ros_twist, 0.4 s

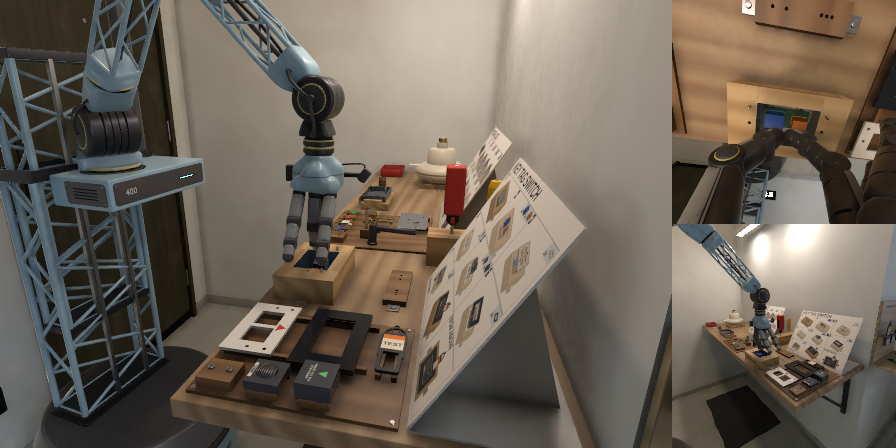R 706 -90 87, -2 -1 -100, 22 -98 1, 0, tips 0 -11 176, 30 122 160, 0 9 178, -30 122 159. Base. Camera 1051 -843 384, -36 88 -30, 93 37 -1

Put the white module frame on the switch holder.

twist: {linear: {x: 0.004, y: -0.144, z: -0.003}, angular: {x: 0.01, y: -0.01, z: 0.93}}
gripper: {position: 0.054}
thumb: {thumb_x: 0.000, thumb_y: -0.078, thumb_z: 0.001}
index: {index_x: 0.000, index_y: 0.012, index_z: -0.009}
middle: {middle_x: 0.000, middle_y: 0.092, middle_z: 0.005}
ring: {ring_x: 0.000, ring_y: 0.015, ring_z: -0.014}
cmd_vel: {linear: {x: 0.000, y: 0.000}, angular: {z: 0.000}}
